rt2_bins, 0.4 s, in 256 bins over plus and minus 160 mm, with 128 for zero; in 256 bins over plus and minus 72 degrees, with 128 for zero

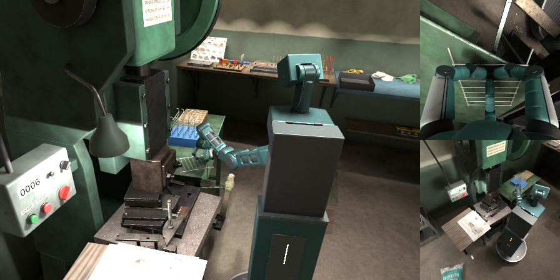R 521 396 815, -4 6 -100, -100 8 4, 16, tips 0 -16 137, 14 8 137, -14 8 136. Base. Camera -967 208 1754, 88 9 -47, 11 -99 3

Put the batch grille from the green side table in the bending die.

0 113 158 122 124 127 127 228 128 128 128 128 128 128 128 128 128 128 128 128
